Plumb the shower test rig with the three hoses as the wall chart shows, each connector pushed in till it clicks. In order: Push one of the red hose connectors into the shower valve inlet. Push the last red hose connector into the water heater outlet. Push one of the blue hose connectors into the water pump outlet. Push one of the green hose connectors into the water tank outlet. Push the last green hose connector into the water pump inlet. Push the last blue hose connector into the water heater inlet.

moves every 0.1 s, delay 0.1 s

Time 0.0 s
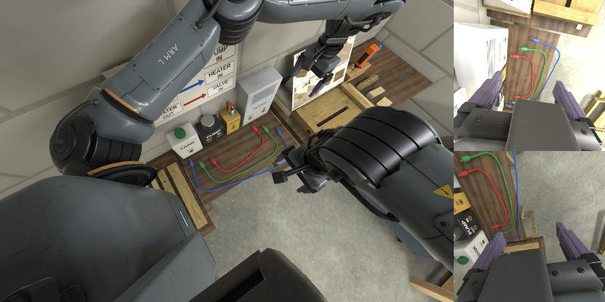C572 R549616267500600500553500415094e576528200 L572616350500600500553500415094e503542326

hold
B501498502
B503494508
B506488515
B509481522
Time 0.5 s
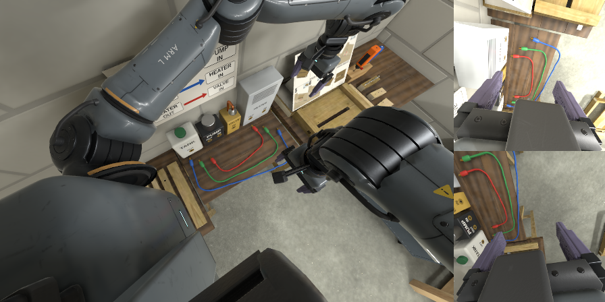C572 R549616267500600500553500415094e575528200 L572616350500600500553500415094e503542327

B513475530
B516471537
B519466543
B521460549
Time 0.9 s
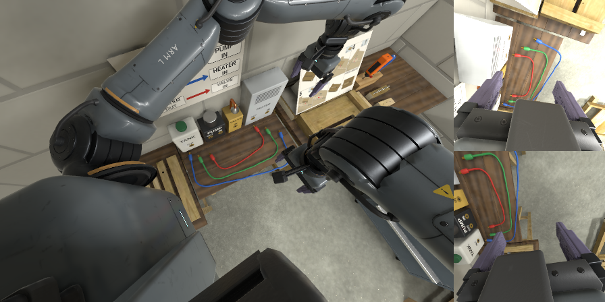C572 R549616267500600500553500415094e574528200 L572616350500600500553500415094e503542327

B524456555
B527453560
B529449564
B530446568
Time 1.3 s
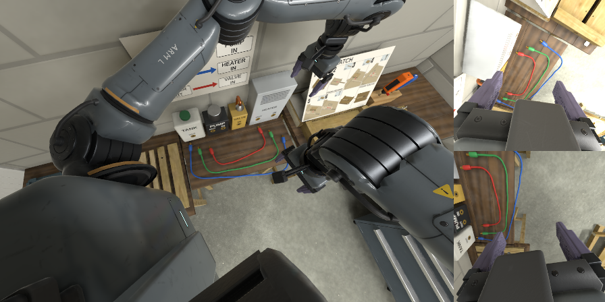C572 R549616267500600500553500415094e573528200 L572616350500600500553500415094e503542327

B532444571
B534442574
B535440576
B535439576
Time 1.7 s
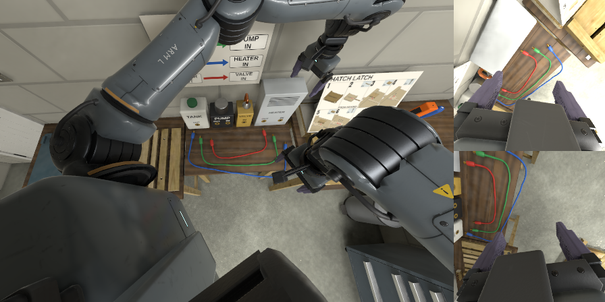C572 R549616267500600500553500415094e572528200 L572616350500600500553500415094e503542328

B535439577
B535440577
B534441576
B533442573
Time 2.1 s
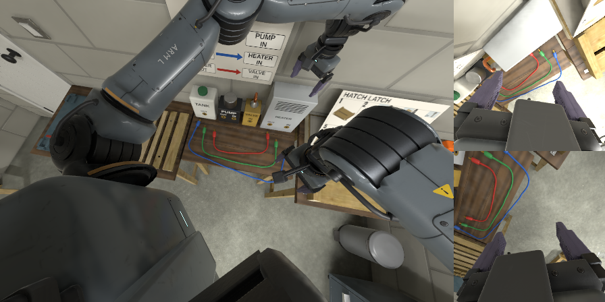C572 R549616267500600500553500415094e572528200 L572616350500600500553500415094e503542328

B532444571
B530447568
B528449564
B526452559
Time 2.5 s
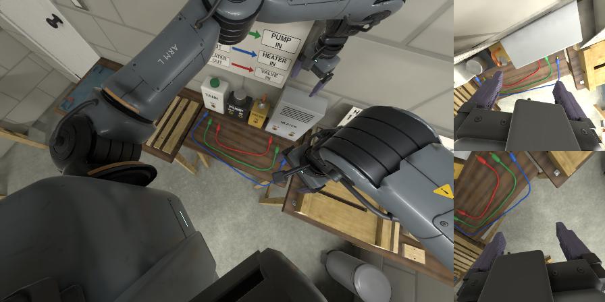C572 R549616267500600500553500415094e573528200 L572616350500600500553500415094e503542327

B524457554
B522462549
B518466543
B515471536
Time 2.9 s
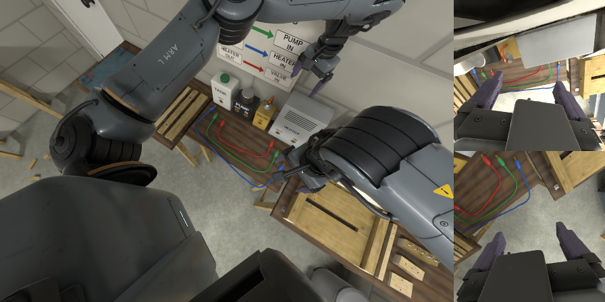C572 R549616267500600500553500415094e574528200 L572616350500600500553500415094e503542327

B512476529
B509482522
B506488515
B503494507
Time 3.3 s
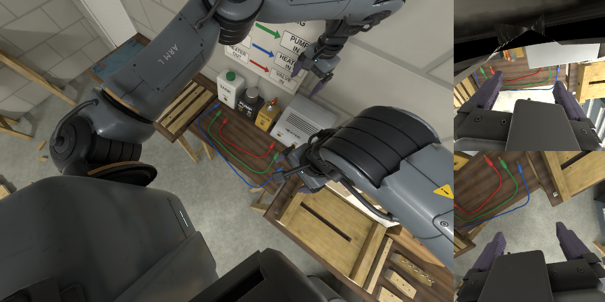C572 R549616267500600500553500415094e576528201 L572616350500600500553500415094e503542327

hold
hold
hold
hold
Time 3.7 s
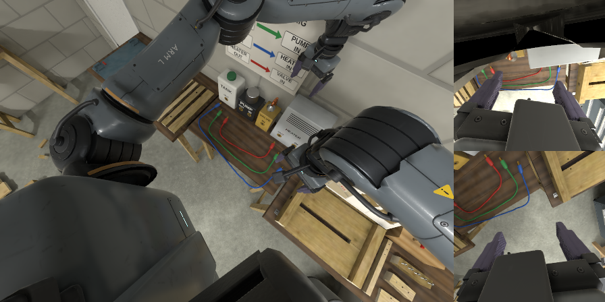C572 R549616267500600500553500415094e576528200 L572616350500600500553500415094e503542326

L490507496501499499460e483494515
L479515491502497498460e465489528
L470521487502496498460e459491530
L466524483502495497500
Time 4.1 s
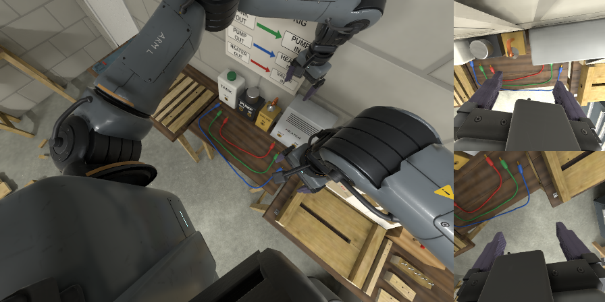C572 R549616267500600500553500415094e576528200 L566621348502600502555501417094e495539333

L463527482502495497500
L462528482502495497460
L462529484503495497468
L461531488503495497500e469512516
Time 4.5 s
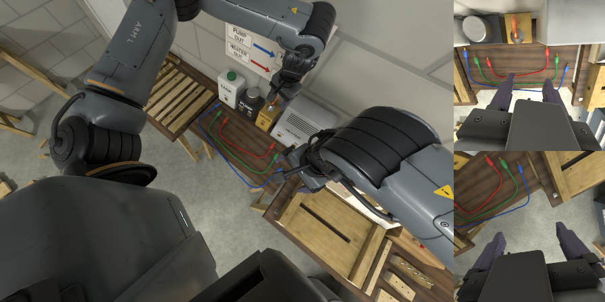C572 R549616267500600500553500415094e576528200 L547634339507599508563502422038e474544347

L463534494502495497500e472517514
L465536500503494497500e472524514
L469538507503494497500e475524511
L471539513503495497500e475524509
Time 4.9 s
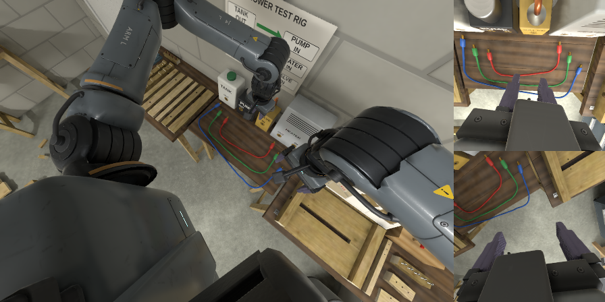C572 R549616267500600500553500415094e576528200 L532651339511599513570502428035e461553353

L473539517503495497500e473528508
L474540519503495497500e474527506
L475540519503495497500e474527505
L475539519503495497500
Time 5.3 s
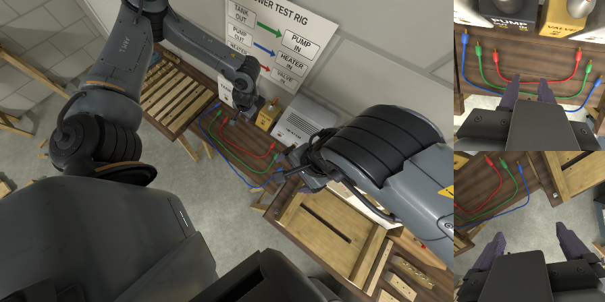C572 R549615267500600500553500415094e576528200 L522665346513597518574502433035e453561355

L475540520503495497500e473525501
L474541520503495497500
L474540519503495496500
L475539519503495496500
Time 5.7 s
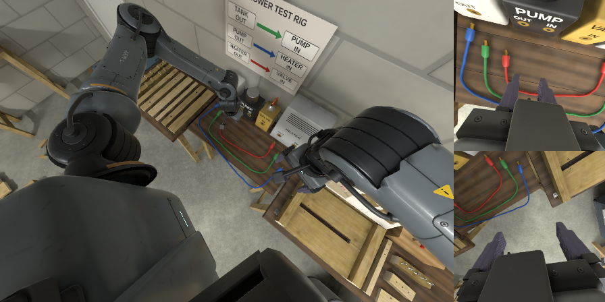C572 R549616267500600500553500415094e576528200 L510684355516596524580502440035e442573356

L475540520503495497500
L476538519503495497500
L480531516503496497500
L485523511502497497500
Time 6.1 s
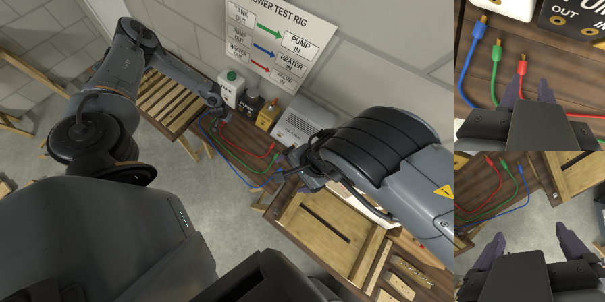C572 R549616267500600500553500415094e576528200 L499702363518594530584501446035e435580354

L493512506
L498504502
hold
hold
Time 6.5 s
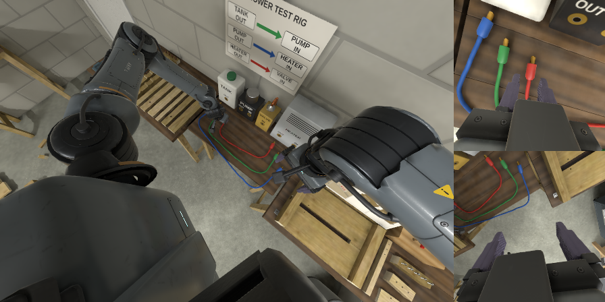C572 R549616267500600500553500415094e576528200 L496706366519593531585500448035e434583354

L504510503
L507521506499499501500
L507524505
L506521505499500501500
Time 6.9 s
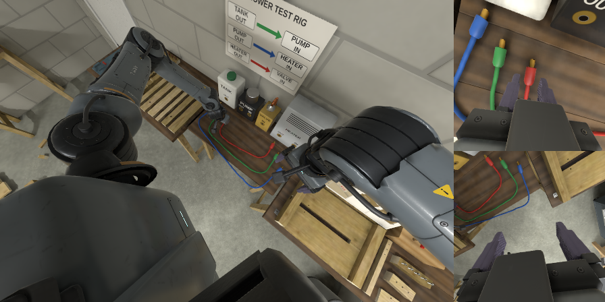C572 R549616267500600500553500415094e576528201 L498712367518594530586500448035e438586353

L502513504
hold
hold
L500500500500500500465
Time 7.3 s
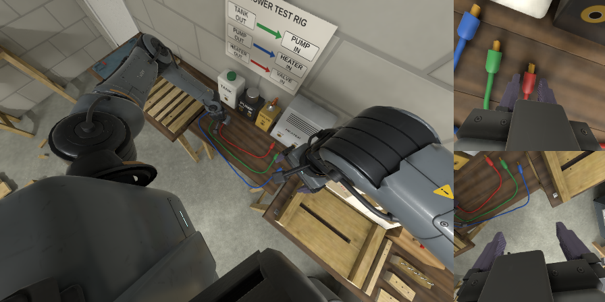C572 R549616267500600500553500415094e576528201 L499717369518594530586500448035e442589353

hold
hold
hold
hold
hold
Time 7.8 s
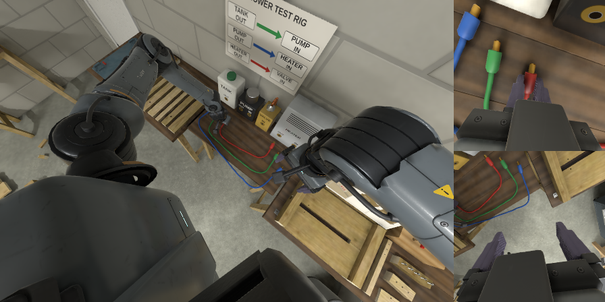C572 R549616267500600500553500415094e576528200 L499717369518594530586500448020e442589353

hold
hold
L500488500500501500500
L502476499
L508468497500502500500
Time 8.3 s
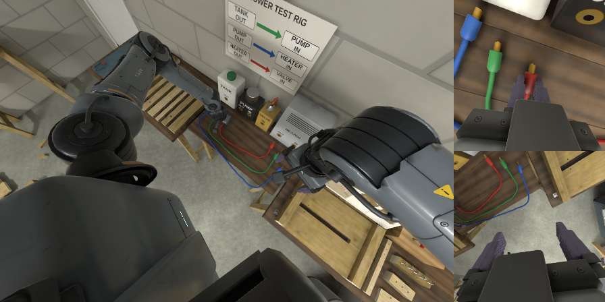C572 R549616267500600500553500415094e576528201 L499713369518594529585500448019e441588353

L517467493500503500500
L529480488500504500500
L539495483500503500500e531503500
L544502480501503500500e539507498
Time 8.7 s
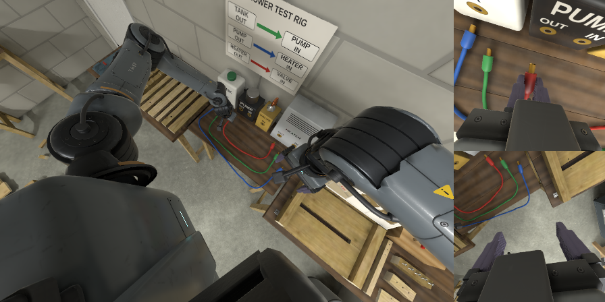C572 R549616267500600500553500415094e576528200 L509703365520594528582500443019e440583354

L544502481501503499500e540509495
L543502481500503499500e538509493
L543502481500503500500e538509491
L543503481500503500500e537509489
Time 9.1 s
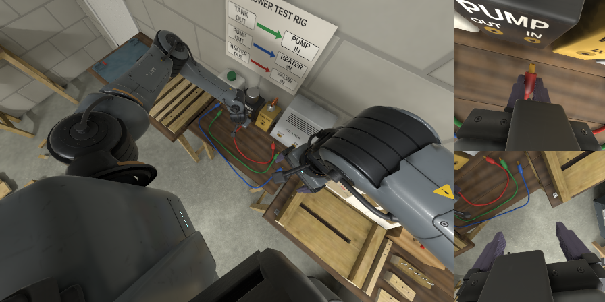C572 R549616267500600500553500415094e576528201 L528704356522593528580500440019e457587352

L541503482e535509487
L532501486501502500500e529507488
L522501489
L511501495
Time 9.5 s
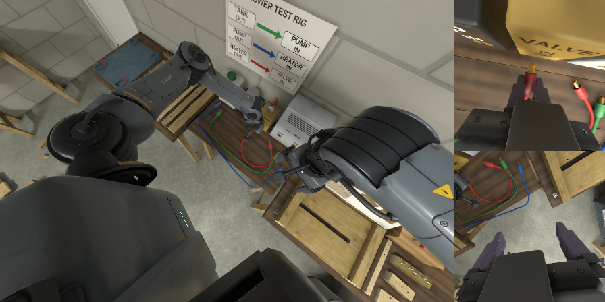C572 R549616267500600500553500415094e576528201 L544705349522593528578501437019e473591347

L503500498
hold
hold
hold
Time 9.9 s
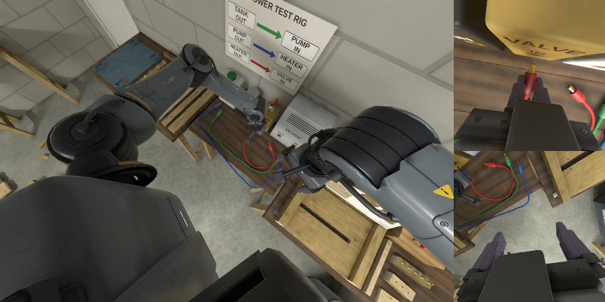C572 R549616267500600500553500415094e576528201 L546705348522593528578501437019e475591346

L504500504
L507500507
L507499506
L504500504
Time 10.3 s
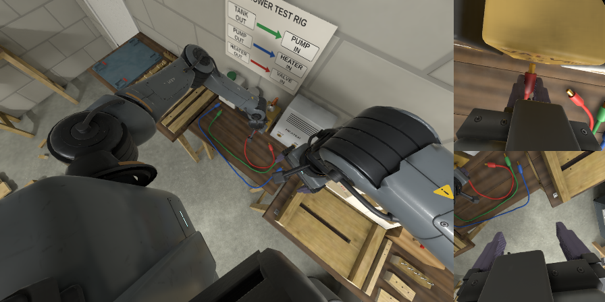C572 R549616267500600500553500415094e576528200 L548705350522593528578500437019e476592345

L503500505
L504500505
L506500507
L508499509500500499500
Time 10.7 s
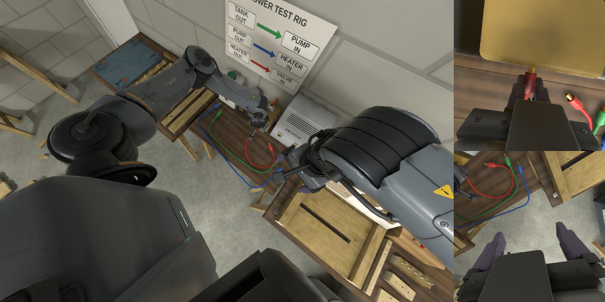C572 R549616267500600500553500415094e576528201 L550705352522593528578501437019e477592345

L510500512
L511500513
L510500512
hold
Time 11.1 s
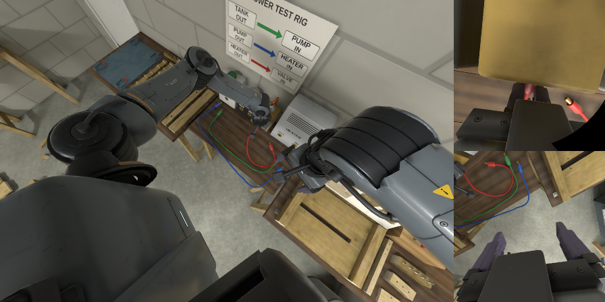C572 R549616267500600500553500415094e576528201 L552705354522594527577500437019e479592344

hold
L503500504e502498500
L499500499
L499500498
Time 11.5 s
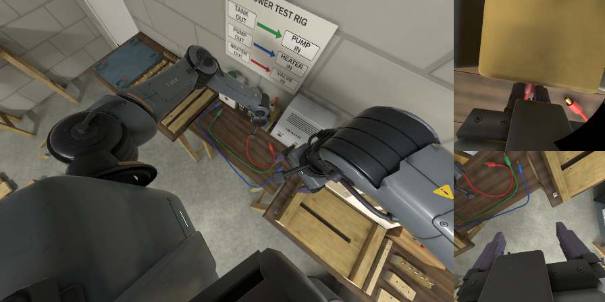C572 R549616267500600500553500415094e576528201 L551705354523593528577500437019e479591344

L499500498
hold
hold
L499500498500500500516
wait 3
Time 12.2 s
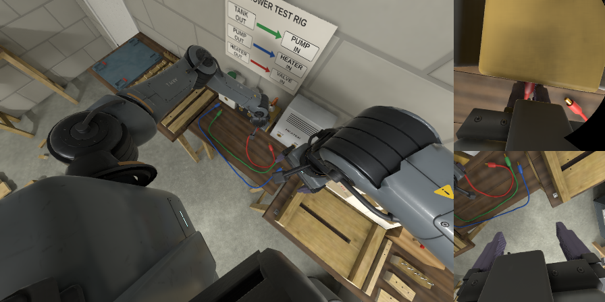C572 R549616267500600500553500415094e576528200 L551705354523593528578500437019e478591344

hold
hold
hold
hold
L497493497500496500500
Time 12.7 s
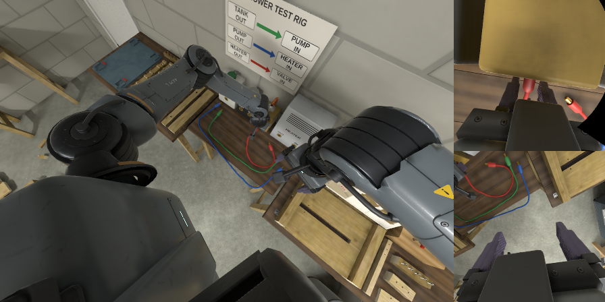C572 R549616267500600500553500415094e576528200 L551705353523593528578500437035e478591344

L494486494500492500500
L491480492501488500500
L491478489501485500500
L496482486501484500500e502506497
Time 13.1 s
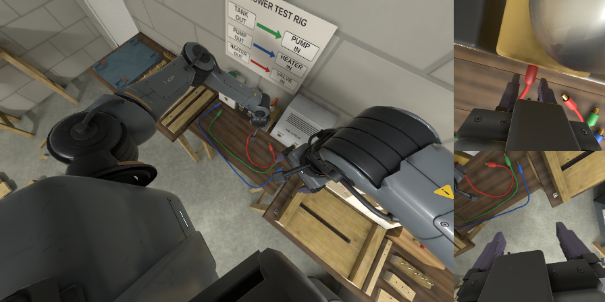C572 R549616267500600500553500415094e576528200 L548699351520593531584500446035e476590346

L503490484501483500500e507517491
L510500481500484500500e512531482
L516506481501484500500e512545473
L517510480501484500500e512551465
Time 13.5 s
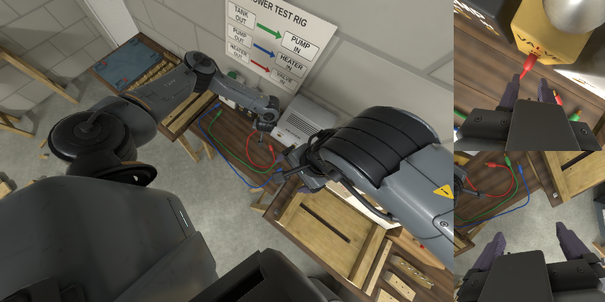C572 R549616267500600500553500415094e576528201 L550694344512593536595500469035e479597342

L517511479501484500500e515547460
L518511479501484500500e519536459
L519511479501483500500e522525460
L519510478501483500500e523516462
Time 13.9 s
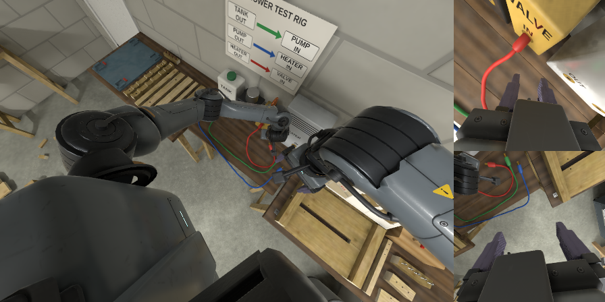C572 R549616267500600500553500415094e576528201 L557699334502592538600500494035e485616325

L519510478501484500500e523510464
L519509478502484499500e521505467
L518509479502485499500e519502470
L516507484501488499500e515500476
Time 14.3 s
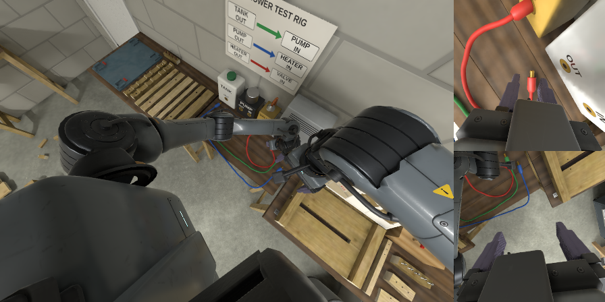C572 R549616267500600500553500415094e576528201 L565704325492592538598501520035e496622309

L512504489501491499500e510500484
L507502495501495499500e505500491
hold
hold
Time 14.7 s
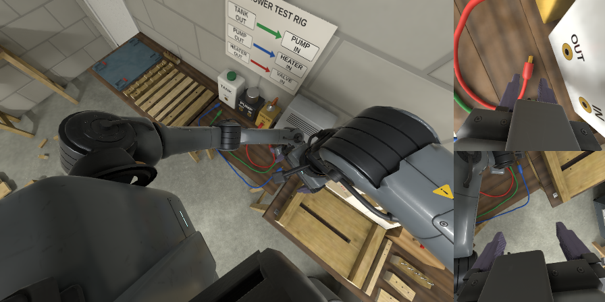C572 R549616267500600500553500415094e576528201 L570706319486592538594500534035e501621301

L500499500
L500499500500500500500
hold
hold
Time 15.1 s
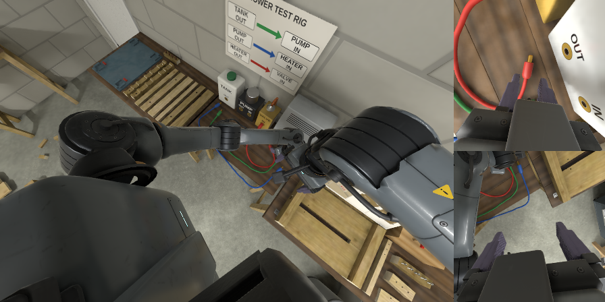C572 R549616267500600500553500415094e576528201 L570706319487592538594500534035e501622301

L498506502497502499500
L496512505495503498500e488509506
L494517508e488510504
L496519507498501499500e493507501
